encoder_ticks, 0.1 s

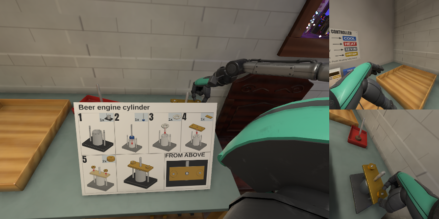R joints 61 107 -76 102 100 -33 -7, 403 -546 142, -1 0 -100, 100 0 -1, 13, tips 14 28 124, 15 67 126, 7 45 70, -10 41 63, -21 39 57. L joints -9 10 12 137 20 -50 36, 485 249 204, 61 -41 -67, -78 -48 -41, 96, tips 15 12 123, 21 -106 124, 4 -106 125, -13 -107 122, -28 -104 102. Torso joints 272. Base. Head -41 37. Camera 107 -57 555, 54 -53 -66, -65 -75 6
2742,3261,1187,3211,3184,1668,1971,13,14,28,124,15,67,126,7,45,70,-10,41,63,-21,39,57,1942,2160,2187,3603,2272,1479,2454,96,15,12,123,21,-106,124,4,-106,125,-13,-107,122,-28,-104,102,272,0,0,2048,1580,2468

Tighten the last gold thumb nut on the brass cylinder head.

2742,3261,1187,3211,3183,1667,1973,18,13,24,123,17,70,125,7,45,70,-10,41,62,-21,39,57,1942,2160,2187,3603,2272,1478,2454,96,15,12,123,21,-106,124,4,-106,125,-13,-107,122,-28,-104,102,272,0,0,2048,1580,2468
